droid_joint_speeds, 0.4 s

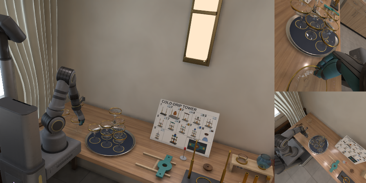R joints 21 16 42 129 -32 50 159, 374 68 94, 25 33 -91, -34 -85 -40, 3, tips 13 31 105, 17 47 106, 4 46 106. Torso joints 517. Base. Camera -781 -857 977, 84 37 -39, 43 -90 8

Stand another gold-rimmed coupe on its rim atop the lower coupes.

[0.06, -0.04, 0.02, 0.03, 0.08, -0.07, -0.09, 1.00, 0.000, 0.013, -0.006, 0.000, -0.009, -0.004, 0.000, -0.005, -0.003, 0.000, 0.000, 0.000, 0.000]
